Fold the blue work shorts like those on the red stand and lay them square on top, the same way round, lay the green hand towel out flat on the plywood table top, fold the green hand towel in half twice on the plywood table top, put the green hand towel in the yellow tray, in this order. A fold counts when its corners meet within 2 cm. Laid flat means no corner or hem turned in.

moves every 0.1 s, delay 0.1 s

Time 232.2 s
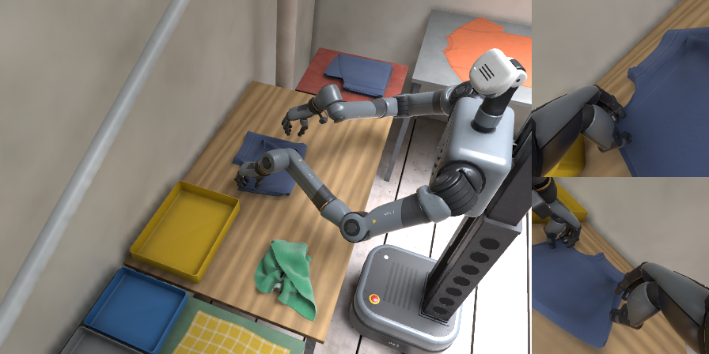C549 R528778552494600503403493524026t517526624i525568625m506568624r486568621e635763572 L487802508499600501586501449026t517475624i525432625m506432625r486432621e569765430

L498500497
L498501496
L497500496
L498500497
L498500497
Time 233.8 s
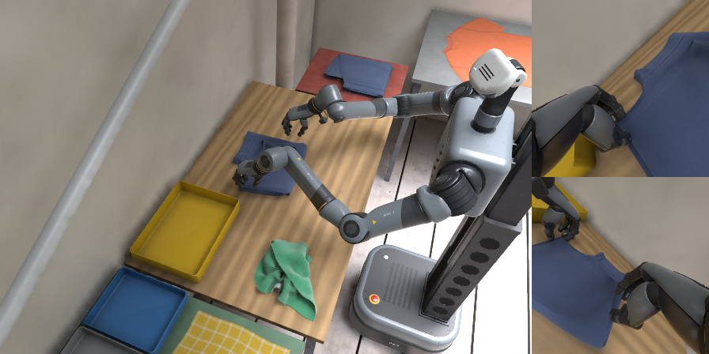C549 R528778552494600503403493524026t517526624i525568625m506568624r486568621e635763572 L485796505499600501586501449027t517475624i525432625m506432625r486432621e568764429

L519481499
L522482498
L523485498500500500500e504505489
L524487499
L525489498
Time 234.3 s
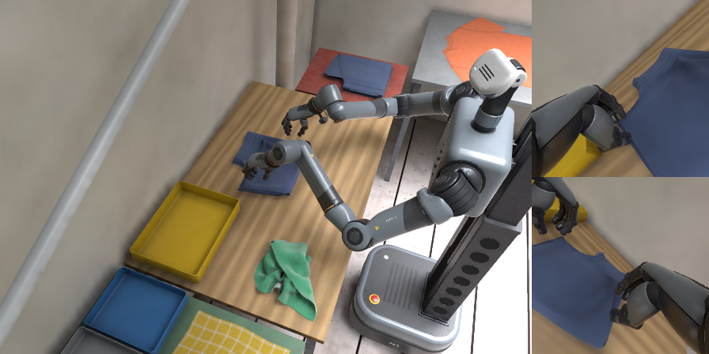C549 R528778552494600503403493524026t517526624i525568625m506568624r486568621e635763572 L496786504497600502586504449027t517475624i525432625m506432625r486432621e571767423

L525490497
L524492497
L522494498
L517497499
L512498499
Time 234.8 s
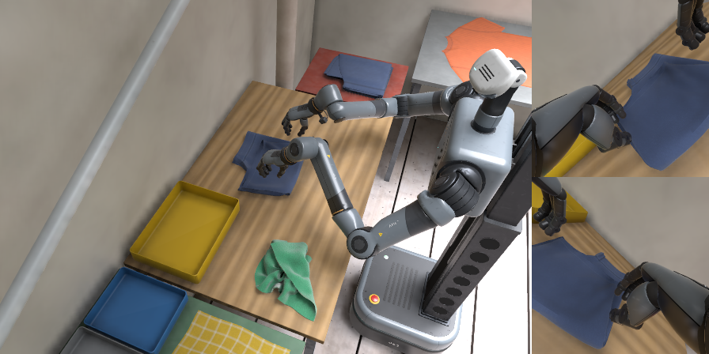C549 R528778552494600503403493524026t517526624i525568625m506568624r486568621e635763572 L509781503497600502586504449027t517475624i525432625m506432625r486432621e574770419

L507499500
L502500500
hold
hold
R499502500 L498501502
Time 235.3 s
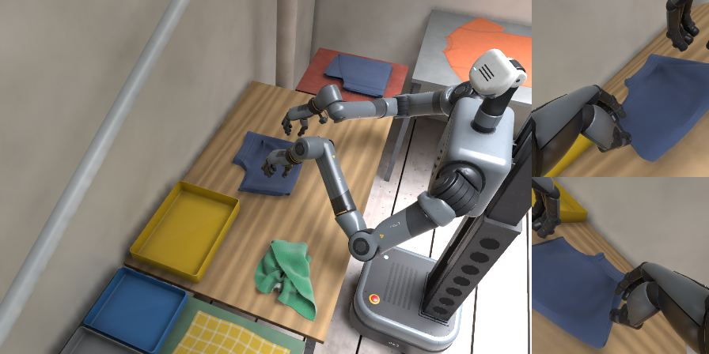C549 R528778552494600503403493524026t517526624i525568625m506568624r486568621e635763572 L512781502498600502586503449027t517475624i525432625m506432625r486432621e575771418

R497505500500499499500 L497504505
R494508501499498498500 L495507507
R492511502499498498500 L493509509499500500500
R491514502499498498500 L492511510
R491516501499498498500 L492513511499500499500
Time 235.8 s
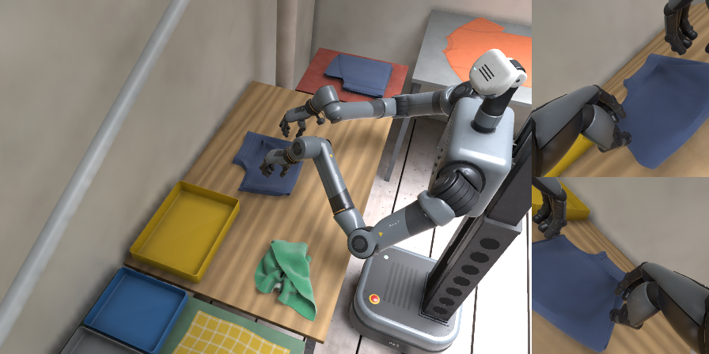C549 R526781552496600502403495522026t517526624i525568625m506568624r486568621e634762571 L510783505498600501586503449027t517475624i525432625m506432625r486432621e575771421

R492516501499497498500 L493515510
R493517502499497498500 L493516509
R494518502 L494516507500500500500
R495518501500499499500 L495517506
R496517500 L496517505500501500500
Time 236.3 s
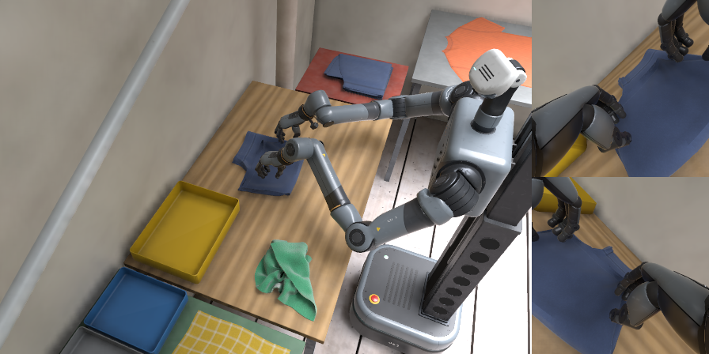C549 R521791553500600500402500518026t517526624i525568625m506568624r486568621e631763569 L506791510499600500586501449027t517475624i525432625m506432625r486432621e574770425

R497514500 L496515504
R499511501 L497511502500500500500
R499508501 L499508501
R500505500
L500501500
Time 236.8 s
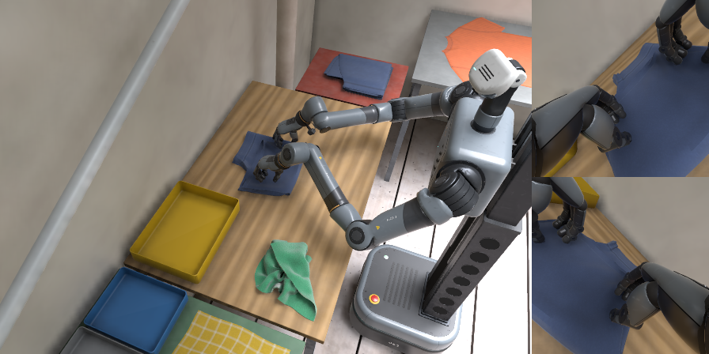C549 R520798553500600500402500518026t517526624i525568625m506568624r486568621e631764567 L504799512500600500585500448027t517475624i525432625m506432625r486432621e575771427

hold
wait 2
R500501500 L500501500
R500502500 L500502500
R500502500 L501503500
R500502500 L501502500
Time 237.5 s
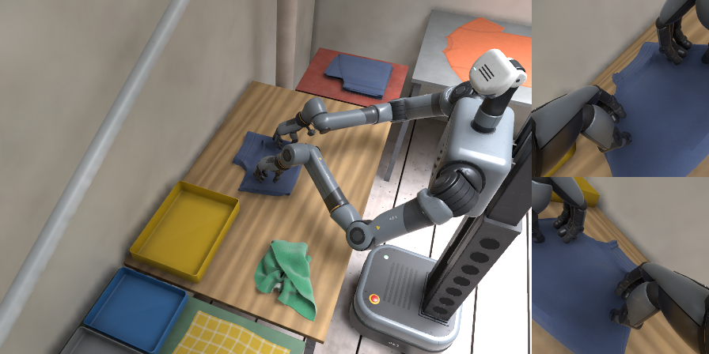C549 R520799553500600500402500518026t517526624i525568625m506568624r486568621e631764567 L504799512499600500585501448027t517475624i525432625m506432625r486432621e575771427

R500502500 L500502500
R500502500 L500502500
R500502500 L500503500
R501503500 L500503500
R501503500 L500503500
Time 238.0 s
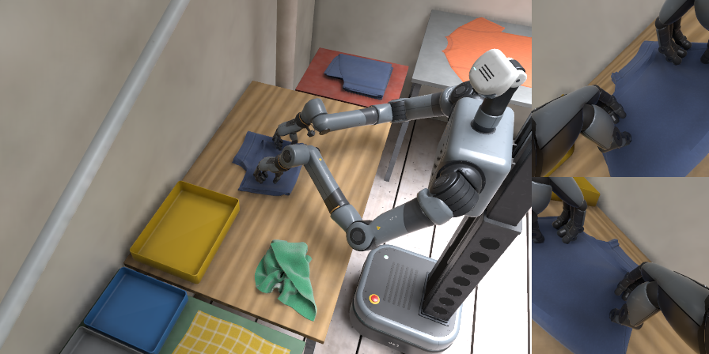C549 R520800553500600500402500518026t517526624i525568625m506568624r486568621e631765567 L504801512499600500585501448027t517475624i525432625m506432625r486432621e575771427

R500502500 L500503500
R500502500 L500503500
R500502500 L500503500
R500503500 Li500501500
R499503500 L500502500
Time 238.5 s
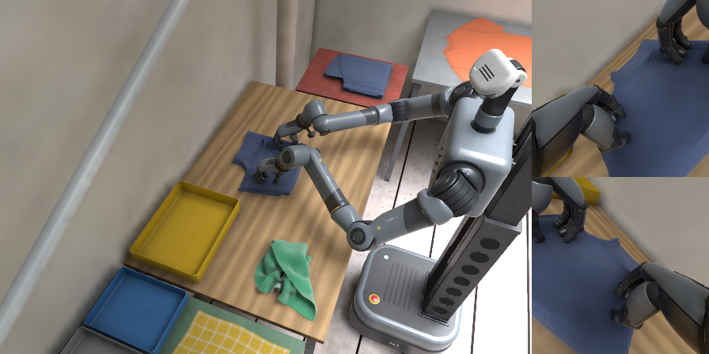C549 R520801553500600500402500518026t517526624i525568625m506568624r486568621e632765567 L504802512499600500585501448027t517475624i525432625m506432625r486432621e575772427

R499503500 L500503500m500501500
R500502500
hold
Lt500499499m500500499
Rt500499500m500500501
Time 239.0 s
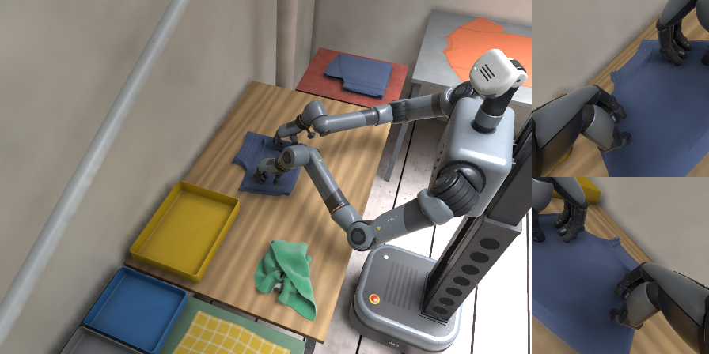C549 R520802553500600500402500518026t517526624i525568625m506568624r486568621e632765567 L504802512499600500585501448026t517475623i525432625m506432624r486432621e575772427

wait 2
R500502500 Lt500499500
R500503500 L500503500m500500501
hold
Rm500501500 L500504499t501499501i500499500
R500503500 L501504499
R501503500 L502503499
R503503499 L504504498
R505503498 L505504498i500501500
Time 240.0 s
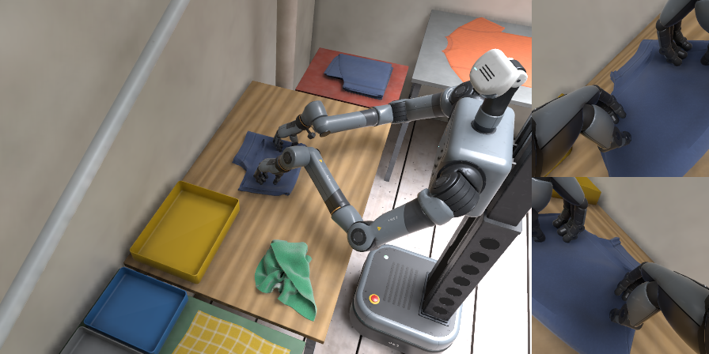C549 R520802553500600501402500518026t517526623i525568625m506568625r486568621e632765567 L505802512499600500585501448026t517474624i526431625m506432625r486432621e576772426

R508503497 L507504497
R509504497t500498500 L509504496t500502500
R510504496 L510504495i500502500
R511503496 L511504495t500503500
R512504496t500497501 L511504495t500504500
